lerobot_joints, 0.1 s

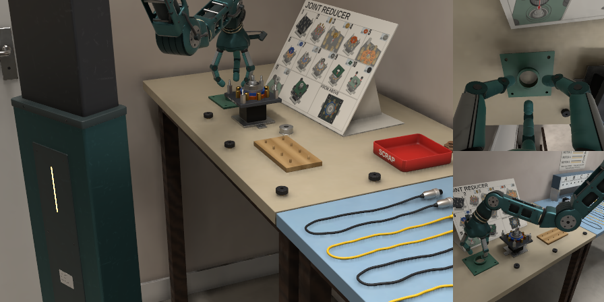R joints -14 24 80 12 -65 162, 558 144 912, 0 0 -100, -86 -51 0, 54, tips 0 -35 152, 31 18 152, -31 18 152. Torso joints 779. Base. Camera -900 -1110 1477, 69 61 -38, 65 -76 -3
{"j1.pos": -14.4, "j2.pos": 23.6, "j3.pos": 80.2, "j4.pos": 11.6, "j5.pos": -65.4, "j6.pos": 162.4, "grip.pos": 37, "thumb_x.pos": 0.0, "thumb_y.pos": -35.2, "thumb_z.pos": 152.4, "index_x.pos": 30.7, "index_y.pos": 17.7, "index_z.pos": 152.1, "middle_x.pos": -30.6, "middle_y.pos": 17.7, "middle_z.pos": 152.4, "t1.pos": 779.0, "forward.pos": 0.0, "left.pos": 0.0, "turn_left.pos": 0.0}

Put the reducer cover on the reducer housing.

{"j1.pos": -14.4, "j2.pos": 23.5, "j3.pos": 80.1, "j4.pos": 11.7, "j5.pos": -65.1, "j6.pos": 162.3, "grip.pos": 37, "thumb_x.pos": 0.0, "thumb_y.pos": -36.2, "thumb_z.pos": 152.4, "index_x.pos": 31.0, "index_y.pos": 18.0, "index_z.pos": 152.1, "middle_x.pos": -31.6, "middle_y.pos": 17.7, "middle_z.pos": 152.4, "t1.pos": 779.0, "forward.pos": 0.2, "left.pos": 0.0, "turn_left.pos": 0.0}
